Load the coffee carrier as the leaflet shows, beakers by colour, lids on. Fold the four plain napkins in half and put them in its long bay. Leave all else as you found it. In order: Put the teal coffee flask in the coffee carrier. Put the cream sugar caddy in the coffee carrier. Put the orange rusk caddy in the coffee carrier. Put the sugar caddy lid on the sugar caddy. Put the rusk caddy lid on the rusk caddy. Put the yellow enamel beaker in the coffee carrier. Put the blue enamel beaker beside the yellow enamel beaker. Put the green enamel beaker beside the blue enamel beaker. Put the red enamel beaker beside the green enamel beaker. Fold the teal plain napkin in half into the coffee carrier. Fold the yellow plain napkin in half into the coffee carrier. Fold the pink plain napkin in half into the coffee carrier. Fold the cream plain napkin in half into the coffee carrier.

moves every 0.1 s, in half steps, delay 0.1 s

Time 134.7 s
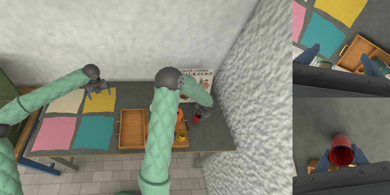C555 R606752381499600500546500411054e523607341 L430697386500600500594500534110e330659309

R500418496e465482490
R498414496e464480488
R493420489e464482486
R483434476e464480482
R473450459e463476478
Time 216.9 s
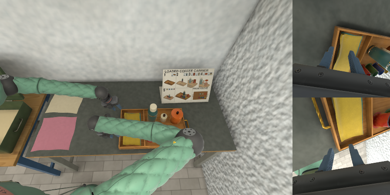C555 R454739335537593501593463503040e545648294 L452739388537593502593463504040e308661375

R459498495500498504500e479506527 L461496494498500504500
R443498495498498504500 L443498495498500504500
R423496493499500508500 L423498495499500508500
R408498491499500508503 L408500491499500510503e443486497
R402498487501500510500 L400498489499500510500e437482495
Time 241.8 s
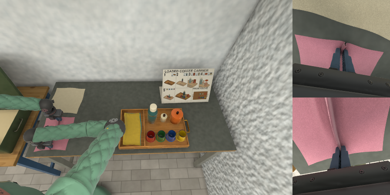C555 R337770326500600500600500504002e461696328 L335770379500600499600500504008e231651345

R502474498 L502474496
R502468496500502502500 L502468496
R502466496 L502468496
R502468498 L502468498
R502470500 L502472498
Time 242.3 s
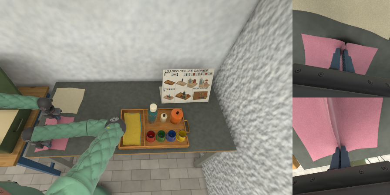C555 R337764326500600500600500503002e462694330 L335764379500600500600500504008e229649344

R502476498 L502476498
R502484496 L502484498
hold
R500496498 L500496498
hold
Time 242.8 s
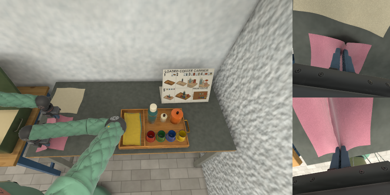C555 R337760326500600500600500504002e462693330 L335760379500600500600500504008e228647344

hold
hold
R502494498 L502492498
R502488498e499490506 L502486498
R502476498e497486510 L502476496
R502468498e497484510 L502468496e498486504
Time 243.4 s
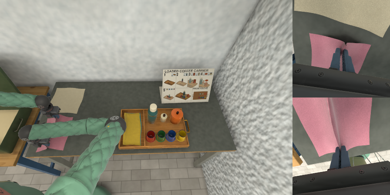C555 R337759326500600500600500503002e462691331 L335758379500600500600500504008e227646343

R502458498 L502458496e496480502
R502446498 L504446498
R502440498 L504440498
R504436498 L504436498
R512438499 L510438499
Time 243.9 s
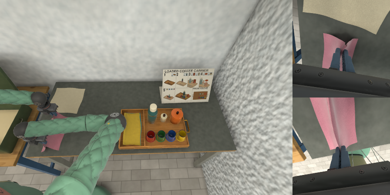C555 R337747326500600500600500504002e463687334 L335746378500600500600500504008e225640342

R522444499498500498500 L520446498
R536456500e529472509 L538454500500500498500e521486524
R551462502 L553462502
R567472502502500498500 L569470502
R581480503 L581480503500500498500
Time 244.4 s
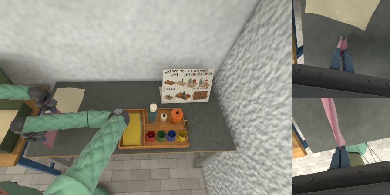C555 R345735327500600499600500503002e472680335 L343735379501600500600499504008e230638348

R591484503500500498500 L591484505
R593488503500500498500e588474478 L593488503e575512554
R597490503e590470473 L599488503502500498500e583510555
R597490505500500496500 L597490505502500496500e580510549
R595492505 L595490503e582514545
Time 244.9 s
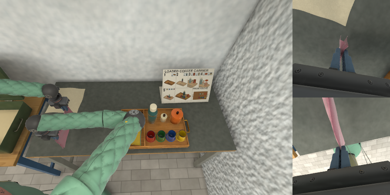C555 R369732328502600500600498504002e495674329 L367732381502600501600498504008e248640361

R595490505 L597490503e586514544
R595492503500500498500 L595490503500500498500e587516540
R597490503500500496500 L597490505e589514538
R599490505 L599488505502500496500e589514534
R597490505 L599490505e592514532
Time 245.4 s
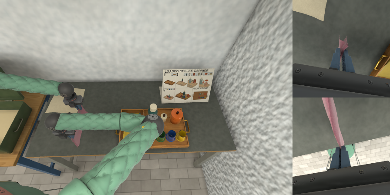C555 R393730330504600499600496504002e518666317 L391730382504600500600496504008e270642371

R595490505502500498500 L595490503e592514528
R595490503502500496500 L595490503500500498500e596514525
R597490505 L595488505e593514521
R595490505 L595488505502500496500e593514517
R595490505500500496500 L597488505e596512515
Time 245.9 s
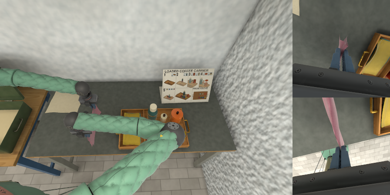C555 R418728332506600500600494504002e538657300 L416728384506600500600494504008e292644377

R593490503 L595490503e594512511
R591492503500500496500 L591492503500500496500e591514507
R591492505 L589492504e587514504
R583494506501500494500 L583492504501500494500e581516501
R579494505501500494500 L581494505501502494500e580516499
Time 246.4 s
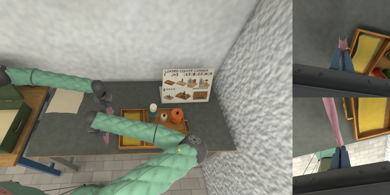C555 R443726333508600500600492504002e552648283 L441726385508600500600492504008e314646378

R575496503501500492500 L575496505501502492500e576514497
R573498504499500492500 L573498504501500492500
R567500504499500492500 L569500502501500492500
R567502504501500492500 L567502502501500492500
R567500502501500492500 L565500503501500492500
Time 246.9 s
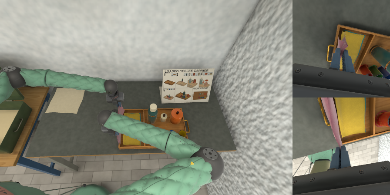C555 R462727335514599500599486504002e559644270 L461727387514599500599486503008e329649377

R565500502501500492500 L565500502501500492500
R567500502501502490500 L567500502501500490500e563518487
R565502502501500490500 L565500502501500490500e565514486
R561500503501500492500 L561500505501500492500
R553500502501500494500 L555500502501500494500
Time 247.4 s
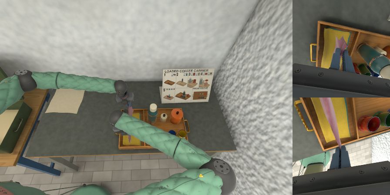C555 R480728336522598501598478504002e564640259 L478728388521598500598479503008e343652375

R544500501499500494500e508488483 L544498501501500494500
R536500500499500494500 L534498500501500494500
R522498501 L522498501
R512496501 L514498498
R504496500 L506496499502500498500
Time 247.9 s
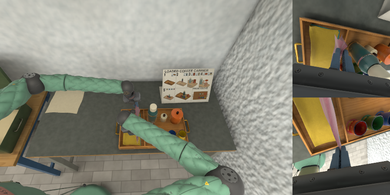C555 R490728336525597500597475504002e565638255 L488728389525597501597475503008e350654373

hold
hold
hold
hold
L496496498
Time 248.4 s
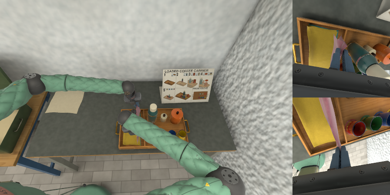C555 R491728336525597500597475503002e565638255 L489728389526597501597474503008e350654373

R494496499 L494496499
hold
hold
hold
hold
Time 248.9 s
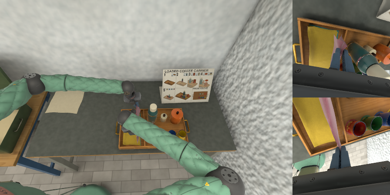C555 R490728337525597500597475503002e565638255 L488728389526597501597474503008e349654373

hold
hold
hold
hold
R500504500502500496500 L500502498500498498500
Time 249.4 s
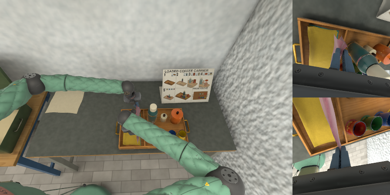C555 R490728337525597500597475503002e565638255 L488728389526597501597474503008e349654373

R504510500501500494500 L504510498499498494500
R510520499501500490500 L508520499499500490500
R514528498501500488500 L512528501501500488500e517530488
R514532498501500488500 L514532498501500488500
R512530499501500490500 L512530497501500490500
